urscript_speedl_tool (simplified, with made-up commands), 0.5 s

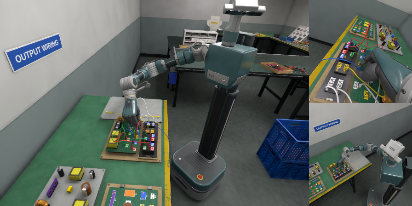R -53 554 648, 34 94 -10, -17 -4 -98, 0, tips 15 37 124, 16 57 125, 7 45 63, -10 43 56, -22 42 51. Base. Camera 1425, 3 54 84, 100 -5 0

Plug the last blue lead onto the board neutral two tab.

speedl(in_tool([-0.031, 0.001, 0.022, 0.00, 0.00, 0.00]), a=5)
rq_move(255)
set_thumb([0.000, 0.000, 0.000])
set_index([0.000, 0.000, 0.000])
set_middle([0.000, 0.000, 0.000])
set_ring([0.000, 0.000, 0.000])
set_little([0.000, 0.000, 0.000])
set_base([0.000, 0.000, 0.000])
